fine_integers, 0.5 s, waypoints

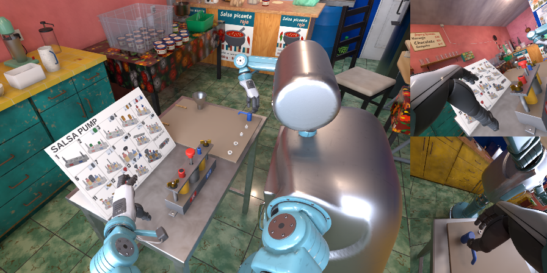R 328 -502 78, -1 0 -100, -62 79 0, 37, tips 15 21 124, 21 73 126, 4 73 125. L 488 193 176, 15 -62 -77, -64 53 -56, 96, tips 15 12 123, 21 -106 124, 4 -106 125. Base. Camera 153 509 730, 30 -71 -63, -93 -36 -3
32804,-50205,7797,10261,-29609,3,3677,1472,2110,12427,2132,7315,12558,390,7260,12505,48759,19347,17577,10603,-26617,10315,9600,1518,1199,12310,2118,-10566,12424,410,-10620,12530,0,0,0

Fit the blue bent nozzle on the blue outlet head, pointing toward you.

32990,-50132,4597,10260,-29643,30,2854,1472,2610,12427,2132,6714,12558,390,6760,12505,48782,19313,17658,10603,-26613,10314,9600,1518,1199,12310,2118,-10565,12424,410,-10619,12530,-44,-87,-1
